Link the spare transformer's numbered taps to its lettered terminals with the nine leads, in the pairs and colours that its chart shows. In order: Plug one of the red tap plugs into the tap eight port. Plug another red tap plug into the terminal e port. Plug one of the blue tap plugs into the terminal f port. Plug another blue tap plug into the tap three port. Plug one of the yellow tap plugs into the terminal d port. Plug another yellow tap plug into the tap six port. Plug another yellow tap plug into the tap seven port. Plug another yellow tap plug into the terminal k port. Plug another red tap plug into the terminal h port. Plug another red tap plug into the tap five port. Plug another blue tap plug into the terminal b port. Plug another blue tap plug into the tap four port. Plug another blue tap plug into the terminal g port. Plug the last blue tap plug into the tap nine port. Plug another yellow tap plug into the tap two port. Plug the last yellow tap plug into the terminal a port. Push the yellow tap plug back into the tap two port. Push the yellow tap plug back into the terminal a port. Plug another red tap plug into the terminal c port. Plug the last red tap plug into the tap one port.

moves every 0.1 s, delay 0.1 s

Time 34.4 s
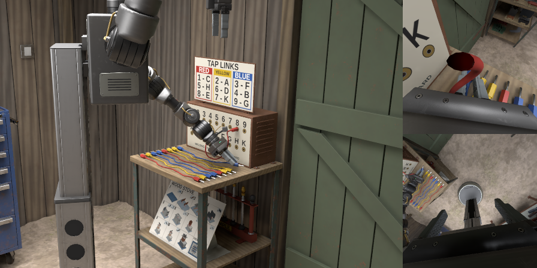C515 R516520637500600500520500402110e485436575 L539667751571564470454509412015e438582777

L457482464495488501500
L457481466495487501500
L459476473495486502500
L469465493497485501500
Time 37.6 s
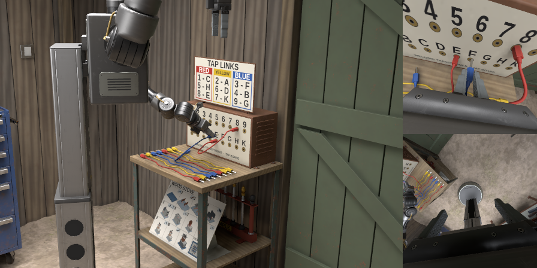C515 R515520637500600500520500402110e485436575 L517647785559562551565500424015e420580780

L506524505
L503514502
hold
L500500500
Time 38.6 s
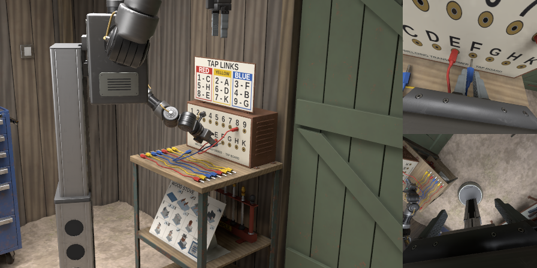C515 R515520637500600500520500402110e485436575 L519656788559562551565500424015e423584777

L508499507
L511499509
L513499511
L513500511
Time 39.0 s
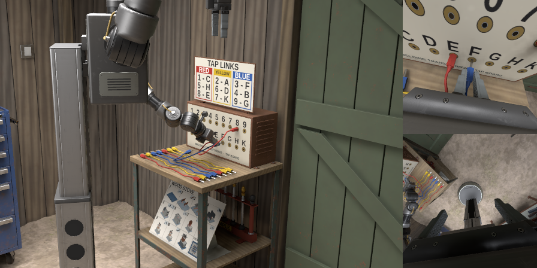C515 R515520637500600500520500402110e485436575 L523656791560562551565500424015e425584777

L514499513
L517500515501500498500
L517500516
L513500513502499498500
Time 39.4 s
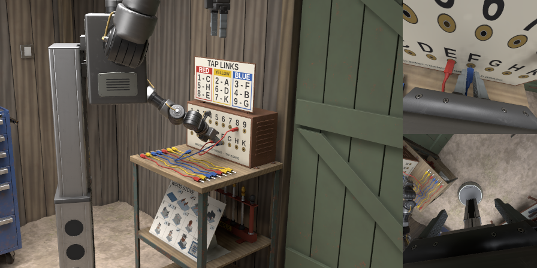C515 R515520636500600500520500402110e485436575 L526656794559562551565500424015e428584777

hold
L508500508
hold
hold
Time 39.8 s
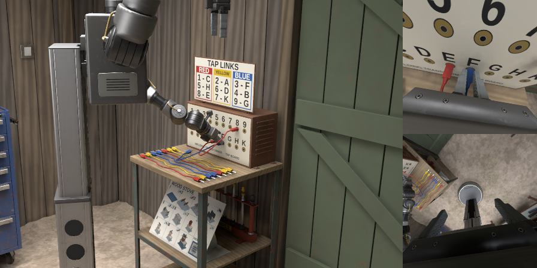C515 R515520636500600500520500402110e485436575 L527656794559562552565501424015e428584777

L511500510501500497500
L513500512
hold
L512500511
L506500506501499498500
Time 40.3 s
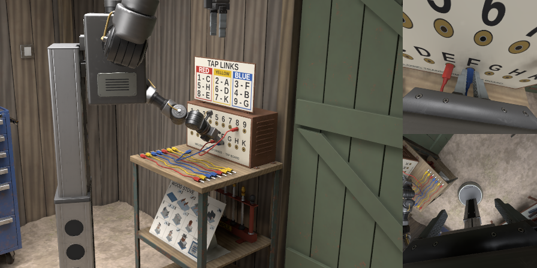C515 R514519636500600500520500402110e485436575 L527656794559562551565501424015e428584777

L499501501500499499511
L498501499
hold
hold
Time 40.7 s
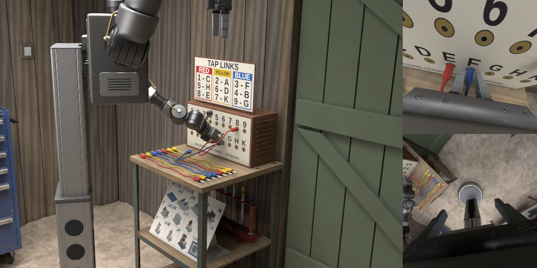C515 R516520637500600500520500402110e485436575 L527656794559562551566500424026e428584777

L497496497
L490490492
L483483486
L476476479
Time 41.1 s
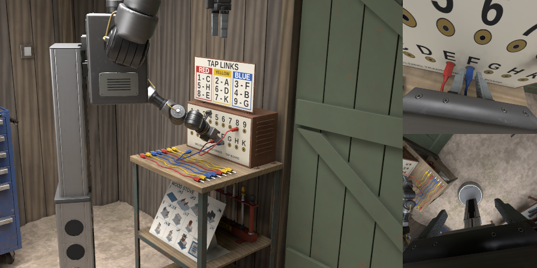C515 R515520637500600500520500402110e485436575 L524653792559562552566500425026e424582779

L472470475
L470468474
L470469474
L469470475
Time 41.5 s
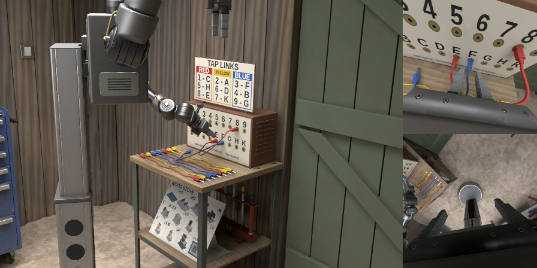C515 R515520637500600500520500402110e485436575 L513641782559562552566500424026e417575783

L467472479499500501495
L463479493496499504500
L461487507494498506490
L462495516494496507500
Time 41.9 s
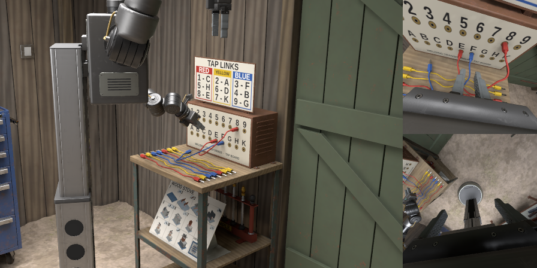C515 R516520637500600500520500402110e485436575 L499631776557566550566500425015e411563789

L465502519493495508500
L467507522493495508494
L464516524494491507500
L461529521496485505500
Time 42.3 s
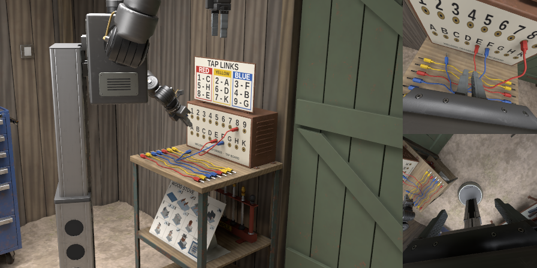C515 R515520637500600500520500402110e485436575 L485632784547575547571500429008e409544795

L465540516499481502500
L471547511502478499500
L479549509505476498500
L489545511506476497492
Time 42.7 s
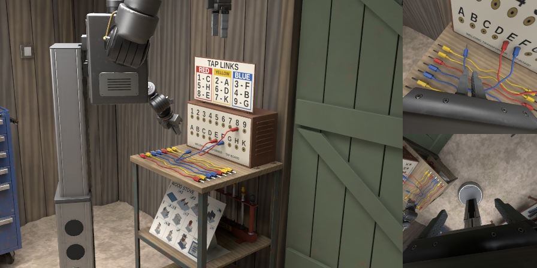C515 R515520637500600500520500402110e485436575 L472649790532576557587500451008e407558791

L507534517507478497500
L522521524508480498500
L533512528508481499500
L535509529507483499500
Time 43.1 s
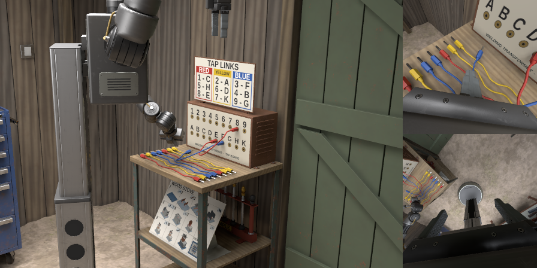C515 R515520637500600500520500402110e485436575 L476661798514569571598500480000e413578781

L529511525505487499500
L518517517503493499500
L508516509501497499500
hold
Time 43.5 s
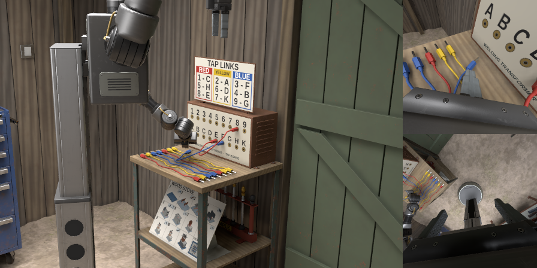C515 R516520637500600500520500402110e485436575 L486668807503564577600500496000e422587775

hold
hold
hold
hold
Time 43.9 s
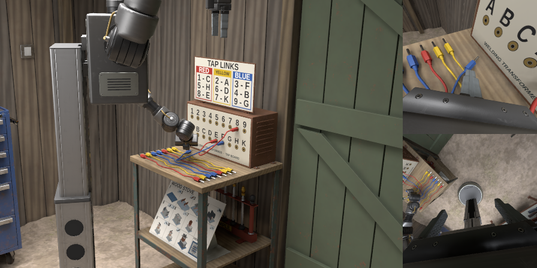C515 R515520637500600500520500402110e485436575 L486668808503564577600499496000e422587775

L500501502500507500526
L498501505500514500500
L496500506500518500500
L496501505500519500500
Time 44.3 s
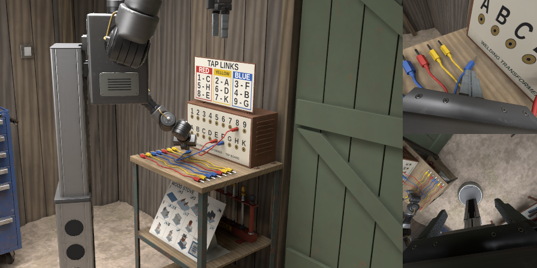C515 R516520637500600500520500402110e485436575 L485669809515564575598500480014e420582779

L496501505500519500500
L496501505500519501500
L498501507500518501500
L501502509500515500500
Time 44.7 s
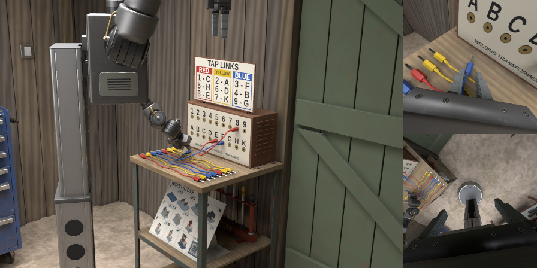C515 R515520637500600500520500402110e485436575 L484669812534564569589501455026e417575784

L504505512500509500500
L506509513
L506514510500501500500
L504517506
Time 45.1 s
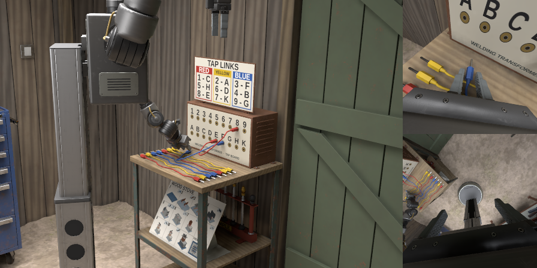C515 R515520637500600500520500402110e485436575 L486673816540564566585500448026e419576783

L502512502
hold
hold
L500500500500500500474
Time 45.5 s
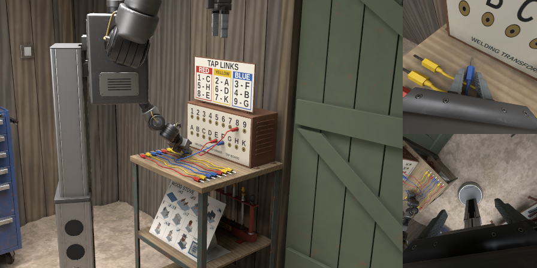C515 R515520637500600500520500402110e485436575 L486676817540564566585500448026e420578782

hold
hold
hold
L500498500
L499488499
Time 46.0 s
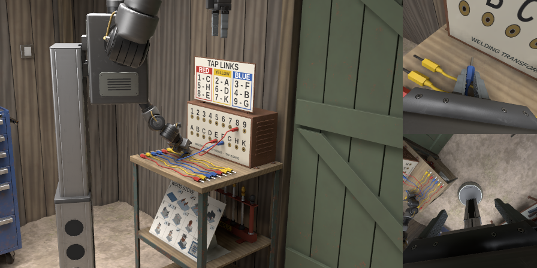C515 R515520637500600500520500402110e485436575 L486676817540564566585500448017e420578782

L497477498
L487472489
L475474478500501500500
L465480470500502500500
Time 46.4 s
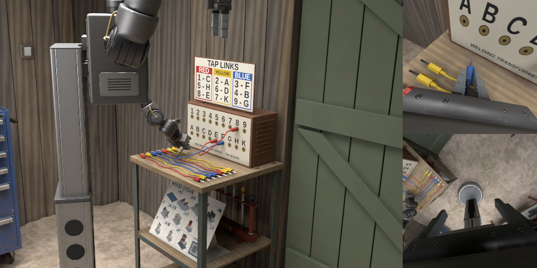C515 R516520637500600500520500402110e485436575 L483667814540564566585500448017e415570787

L461482466500503500500
L462480467500504500500
L467473470500505500500
L482462480501506500500
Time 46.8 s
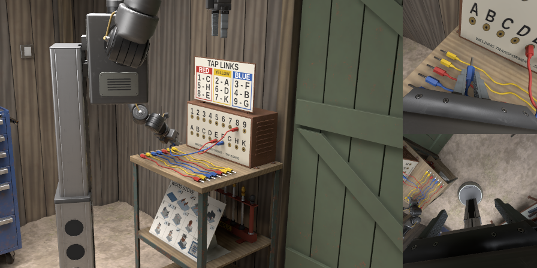C515 R515520637500600500520500402110e485436575 L468659801543565563583500444017e407563789

L497452491501507500500
L510448500500509500500
L520449506500510499500
L529454511500510499500
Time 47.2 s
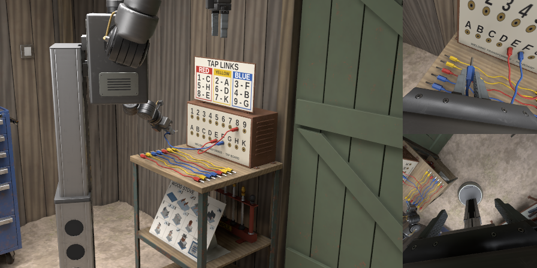C515 R515520637500600500520500402110e485436575 L468639798549564558576501435016e406546794

L535462515500510500500
L539475519500509500500
L538489522500507500500
L534505522499504500500
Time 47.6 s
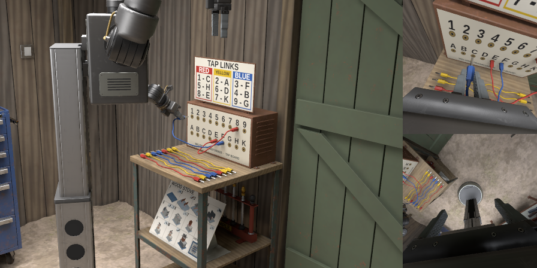C515 R515520637500600500520500402110e485436575 L482626804557564552567500426016e407533797

L528516521
L522521518500501500500
L517519515
L510511508
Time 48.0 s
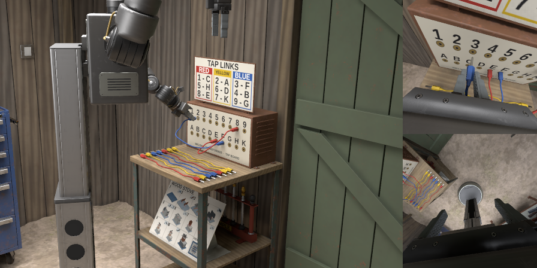C515 R515520637500600500520500402110e485436575 L493632813558564550565500424016e411541796

hold
hold
hold
hold
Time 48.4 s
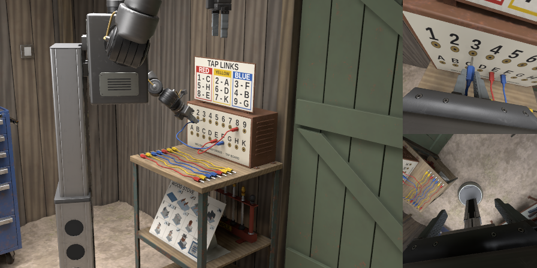C515 R515520637500600500520500402110e485436575 L495634814558564550565500424016e411542796

hold
L502500503
L504500505
L507500506
